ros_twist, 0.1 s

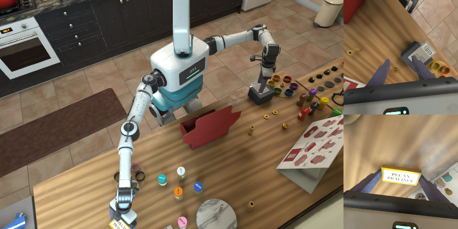R 475 -782 17, 7 -37 -93, 98 18 0, 119. L 431 291 181, 1 1 -100, -65 76 0, 72. Base. Camera 841 -666 1166, -50 35 -80, 64 76 -7

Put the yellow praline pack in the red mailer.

right_twist: {linear: {x: -0.004, y: -0.003, z: 0.028}, angular: {x: 0.00, y: 0.00, z: 0.00}}
right_gripper: {position: 0.117}
left_twist: {linear: {x: 0.000, y: 0.000, z: 0.000}, angular: {x: 0.00, y: 0.00, z: 0.00}}
left_gripper: {position: 0.072}
cmd_vel: {linear: {x: 0.000, y: 0.000}, angular: {z: 0.00}}
